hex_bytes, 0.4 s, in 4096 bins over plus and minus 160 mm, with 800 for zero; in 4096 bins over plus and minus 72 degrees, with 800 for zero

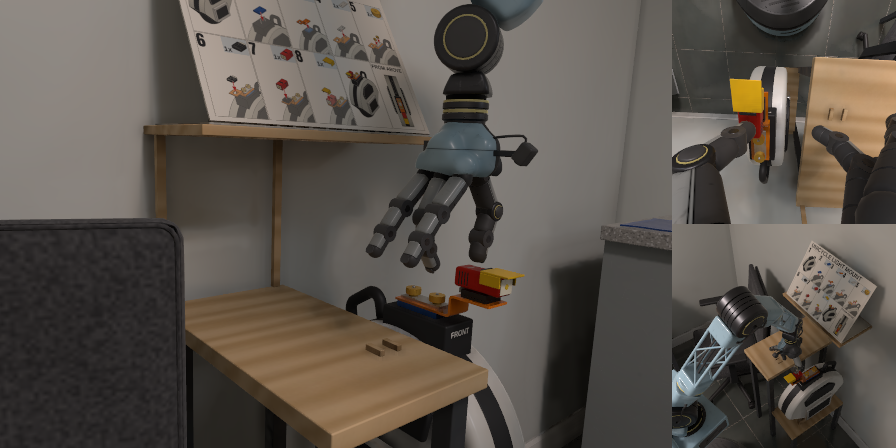R 171 139 699, 1 100 0, -78 1 -62, 75, tips 0 -50 176, 30 124 157, 0 48 178, -30 125 157. Base. Camera 1059, 1 15 99, 100 -3 0

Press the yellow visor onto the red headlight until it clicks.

8007FF8A27E87FB7FF82B800800800800800800800800800800800800800800800
